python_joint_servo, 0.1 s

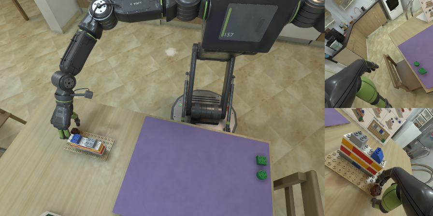R joints 70 82 -96 63 115 -30 -24, 453 -648 31, 1 -1 -100, 99 -14 1, 41, tips 15 20 124, 24 76 125, 6 75 125, -10 41 60, -22 40 55. L joints 84 67 -54 120 74 -93 48, 446 284 305, 0 0 -100, -100 0 0, 96, tips 15 12 123, 21 -106 124, 4 -106 125, -13 -107 122, -28 -104 102. Torso joints 359. Base. Camera 746 -232 738, -53 -7 -85, -11 99 -1
right.servo_j([1.226, 1.425, -1.679, 1.092, 2.009, -0.518, -0.420])
right.gripper.move(0.041)
right.move_thumb(0.015, 0.020, 0.124)
right.move_index(0.024, 0.076, 0.125)
right.move_middle(0.006, 0.075, 0.125)
right.move_ring(-0.010, 0.041, 0.060)
right.move_little(-0.022, 0.040, 0.055)
left.servo_j([1.465, 1.169, -0.951, 2.099, 1.296, -1.629, 0.836])
left.gripper.move(0.096)
left.move_thumb(0.015, 0.012, 0.123)
left.move_index(0.021, -0.106, 0.124)
left.move_middle(0.004, -0.106, 0.125)
left.move_ring(-0.013, -0.107, 0.122)
left.move_little(-0.028, -0.104, 0.102)
torso.move(0.359)
base.move(0.000, 0.000, 0.000)

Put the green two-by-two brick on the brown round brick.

right.servo_j([1.265, 1.505, -1.684, 1.235, 1.869, -0.523, -0.278])
right.gripper.move(0.039)
right.move_thumb(0.015, 0.019, 0.124)
right.move_index(0.024, 0.074, 0.125)
right.move_middle(0.006, 0.073, 0.125)
right.move_ring(-0.010, 0.041, 0.062)
right.move_little(-0.022, 0.040, 0.058)
left.servo_j([1.464, 1.170, -0.950, 2.101, 1.296, -1.628, 0.837])
